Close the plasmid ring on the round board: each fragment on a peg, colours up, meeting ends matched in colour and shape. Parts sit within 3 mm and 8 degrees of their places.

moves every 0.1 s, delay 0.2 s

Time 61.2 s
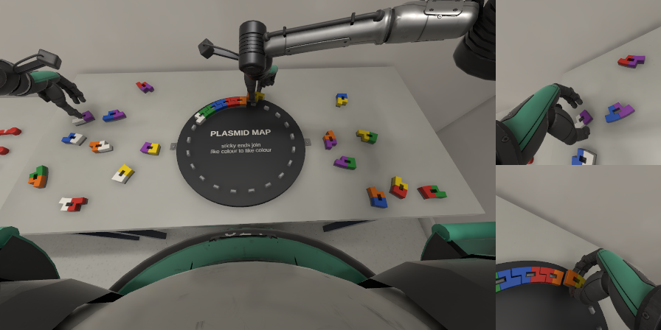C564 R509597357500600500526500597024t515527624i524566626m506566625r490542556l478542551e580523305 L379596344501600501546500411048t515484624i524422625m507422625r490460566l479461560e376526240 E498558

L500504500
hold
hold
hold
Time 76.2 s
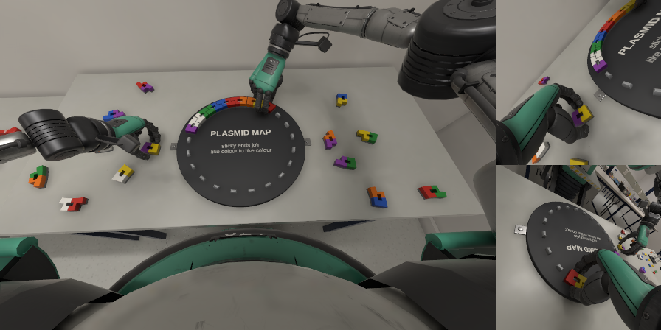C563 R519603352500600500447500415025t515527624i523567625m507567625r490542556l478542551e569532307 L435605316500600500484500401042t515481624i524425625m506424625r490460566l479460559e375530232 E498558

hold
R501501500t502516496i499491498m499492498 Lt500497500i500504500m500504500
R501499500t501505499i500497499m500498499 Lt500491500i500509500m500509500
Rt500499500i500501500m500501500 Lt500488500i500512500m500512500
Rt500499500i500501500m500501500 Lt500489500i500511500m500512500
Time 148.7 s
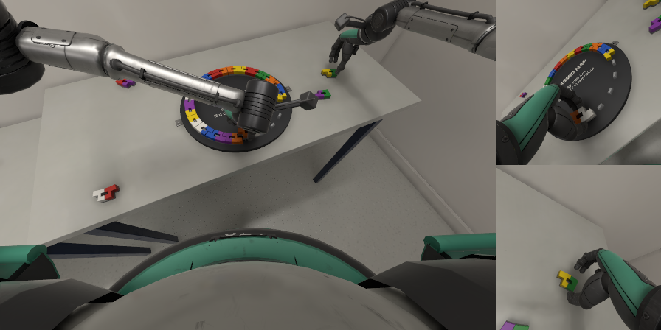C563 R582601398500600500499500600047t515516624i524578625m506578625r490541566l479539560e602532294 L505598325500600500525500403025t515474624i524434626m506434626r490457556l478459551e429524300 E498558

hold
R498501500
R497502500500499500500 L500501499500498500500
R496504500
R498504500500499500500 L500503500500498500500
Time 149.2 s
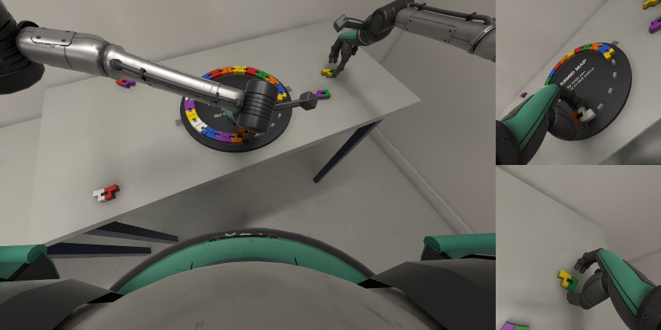C563 R582601398500600500498500600047t515516624i524578625m506578625r490541566l479539560e602533294 L505598325500600500526500403025t515474624i524434626m506434626r490457556l478459551e429524300 E498558

R499504500 L500504500
R500504500 L500506500
R499505499t500503500i500498500m500497500 L500505500
R500505499t500506500i500497500l500500499 L499505499
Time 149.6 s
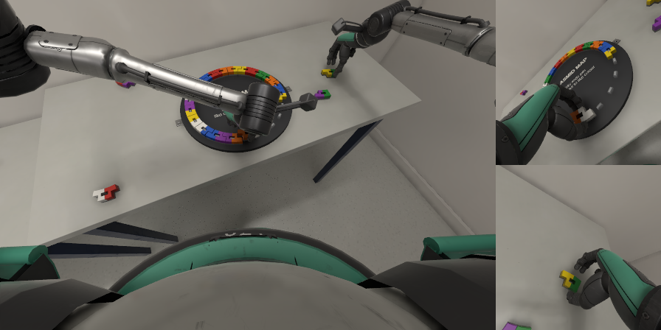C563 R581603398500600500497500600047t515516624i524578625m506578625r490541566l479539560e601533294 L505599325500600500528500404025t515474624i524434626m506434626r490457556l478459551e430526300 E498558

R500505500t500502500i500498500l501500500 L499505499
R500504500t500506499i500497499m500498499l500500499 L499506499
R500504500t500499500i500499500m499500500l501500500 L500506500
R500504500i500501500m500501500 L500505499
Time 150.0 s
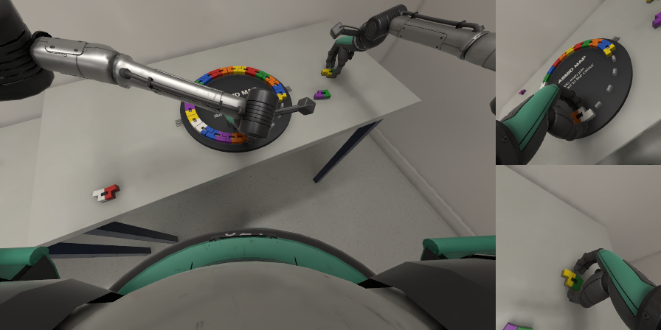C563 R581605398500600500497500600041t515520624i524575625m506575625r490541566l479539559e601534294 L505602325500600500528500404025t515474624i524434626m506434626r490457556l478459551e430527300 E498558

R500504500i500501500 L500504499
L500503499
R500501500
hold
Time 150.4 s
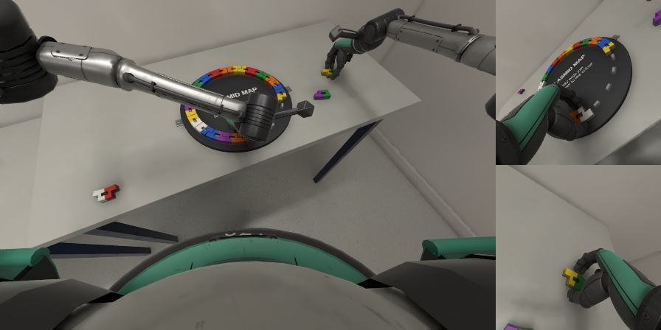C563 R581607398500600500497500600042t515519624i524575625m506576625r490541566l479539559e600535295 L505603325500600501528500404025t515474624i524434626m506434626r490457556l478459551e430528301 E498558

hold
R500500500t500504500i500498500m500497500 L499501499t502484496i498509498m500508498
Rt500509500i500492500m500491500 L499499499t501495499i500503499m500502499
Rt500512500i500489500m500488500 Lt500501500i500499500m500499500
Rt500511500i500489500m500488500 L500500500t500501500i500499500m500499500
Rt500501499i500501500m500500499 Lt500502500i500498500m500498500
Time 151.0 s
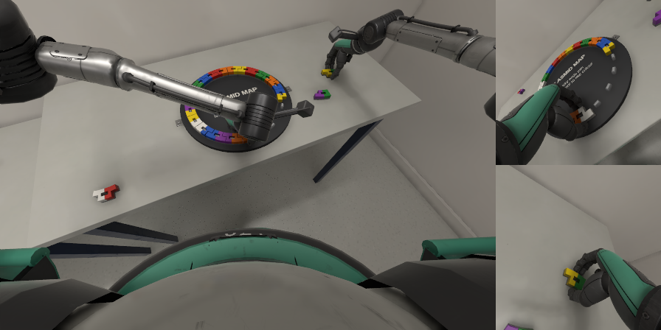C563 R581607398500600500497500600028t515526625i524569625m506569625r490541566l479539559e600535295 L505603324500600500528500404027t515475624i524433626m507433626r490457556l478459551e430528300 E498558

Rt501510497i499499499m500498498r500500499l500500499 Lt500502500i500498500m500498500
Rt502519494i498495498m499495497r500500497l500500497 Lt500506500i500493500m500493500r500501502l500501501
Rt502522493i498491497m499491496 Lr500502504l500501503
Rt502519494i499490497m499490496r500500497 Lt500503500r500503505l501502506
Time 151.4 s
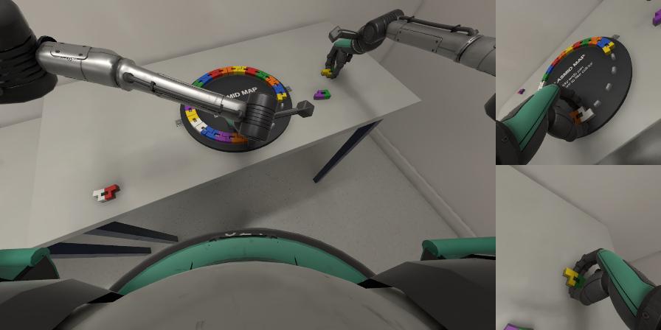C563 R581607398500600500497500600026t515528624i524569625m506568625r490541565l479539558e600535295 L505603324500600500528500404033t515478624i524430626m507430626r490457556l478459551e430528300 E498558

Rt501520494i499488497m500488496r500500497l501501498 Lm500499499r500501506
Rl501501498 Lr500501504l500501503
Rr500500497l501501498 Lr500500504l500500502
Rr500500497l500500498 Lr500500502l500500502
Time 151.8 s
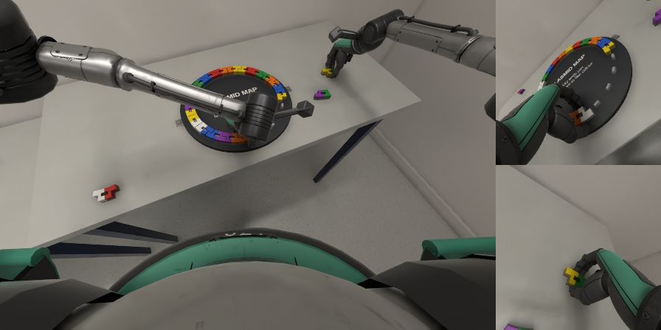C563 R581607398500600500497500600025t515528624i523568625m506568625r490541561l479540555e600535295 L505603324500600500528500404041t515481624i524425626m507426625r490460563l479461556e430528300 E498558

Lr500500502
Rm500490496r500501497l500500498 Ll500500502
Lr500500501
R500498499 L500497500t500502500i499498499m500497500
R500488499r499501499l500501499 L500488500t500503500i499497499m500496500
R499477499500501500500e505486498 L499477499500501500500t500503500i500497500l501500500e494486498
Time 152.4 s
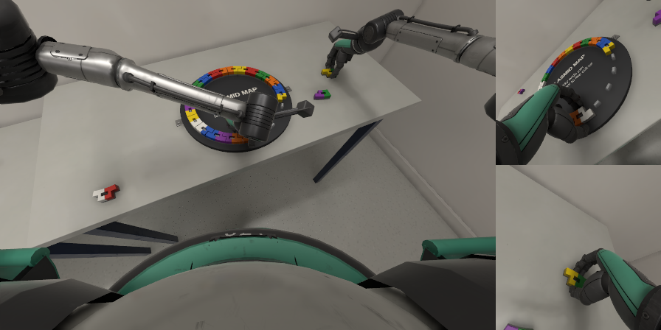C563 R581607398500600500497500600025t515528624i523568625m507567625r490541557l479540552e600535295 L505603324500600500528500404041t515481624i524425626m507426625r490460566l478461559e430528300 E498558

R493471494500507500500 L492473496500508500500e482481494
R484473486499515500500 L484475492499516500500e467480488
R473475475498526500500e508488495 L472482488499527500500e447484477
R464477468499535500500 L463490486499536500500e431488463
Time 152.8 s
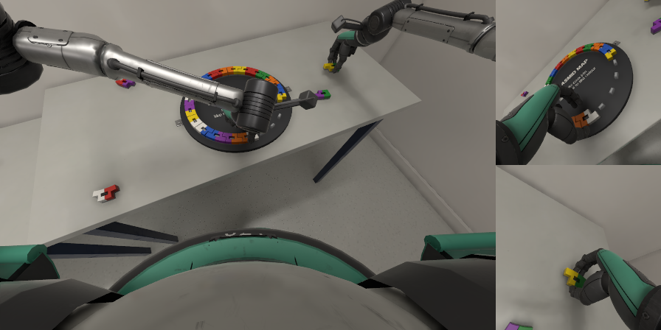C563 R579599397500600500504500600025t515528624i523568625m507567625r490542556l478541551e603529293 L503595324500600500521500402047t515484624i524422626m507422625r490460566l479461559e423521298 E498558

R460483465500541499500 L458496487499542500500e427493450
R458491464500543499500 L457498489499544499500e431497439
R462500466499539500500 L459500489499540499500e444499439
R466500470499535500500 L463499489500536499500e458496444
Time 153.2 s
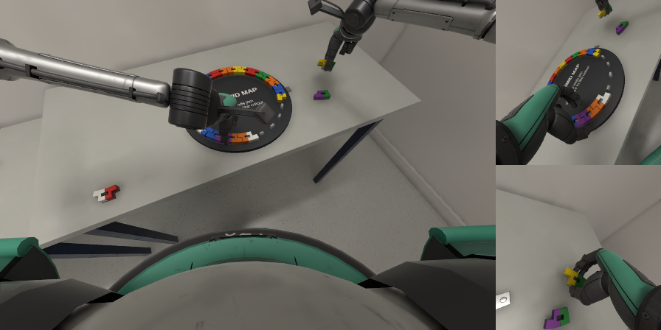C563 R565591384500600500551500586025t515528624i523568625m507567625r490542556l478541551e601525295 L488591319499600500470499405047t515484624i524422626m507422625r490460566l479461559e395518279 E498558

R469502472498532500500 L466500488500533500500
R470500474499530500500e469500515 L467498485500531499500
R471501473498529500500e469503514 L467500480500530499500e480516454
R471501473498529500500e470505512 L468500478500531500500e484522457
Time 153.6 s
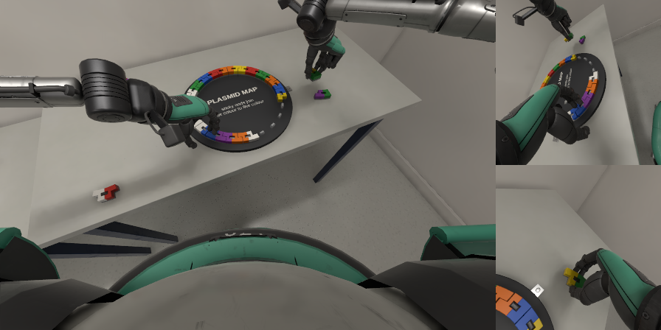C563 R552590372500600501586500551025t515528624i523568625m507567625r490542556l478541551e589525301 L472590314500600500427500432047t515484624i524422626m507422625r490460566l479461559e381518257 E498558

R470506473498530500500e468507511 L466501477500533501500e489522463
R469510473499531500500e467502509 L464500478499535501500
R473512477499527500500e468499508 L462500477499539500500
R480512483499520501500e475498506 L458500477499543500500
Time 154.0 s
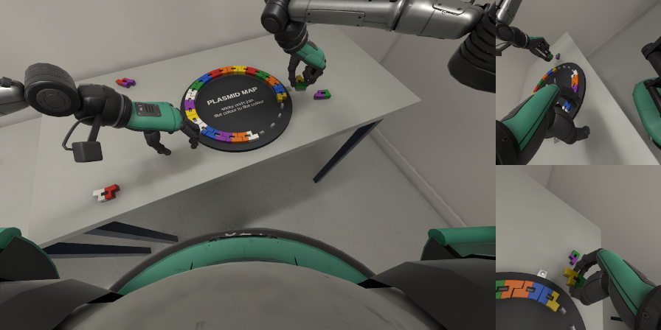C563 R540591361500600500599500512025t515528624i523568625m507567625r490542556l478541551e577527306 L459590305500600501405500469047t515484624i524422626m507422625r490460566l479461559e376526241 E498558

R489512489499512501500e485499503 L455500478499545501500
R496510495e493497501 L454500479499546501500
R499508499e495498501 L454503479499546501500
R500506500e496498501 L453508478499546501500
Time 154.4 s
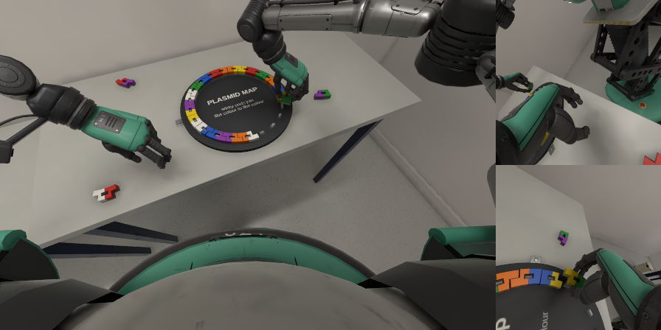C563 R533596355500600500599500487025t515528624i523568625m507567625r490542556l478541551e570526307 L442590296501600501404500528047t515484624i524422626m507422625r490460566l479461559e376527236 E498558

Re497497501 L454511479499545502500
R500500500500500500500 L456513480499543502500
R500500500 L464514484499535502500
L474513489499525502500
